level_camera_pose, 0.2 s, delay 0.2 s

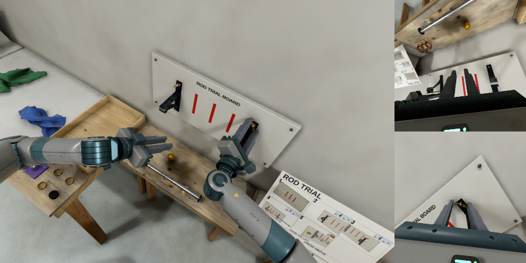R 270 571 476, 52 -1 85, 59 73 -35, 44. L -21 664 446, 66 53 52, -62 0 79, 25. Base. Camera 951, 11 79 60, 99 -14 0
R567643369552499585559573465044 L495666361566553552438500579025 B500500500

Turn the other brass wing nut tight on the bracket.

R568643369552500586586500448044
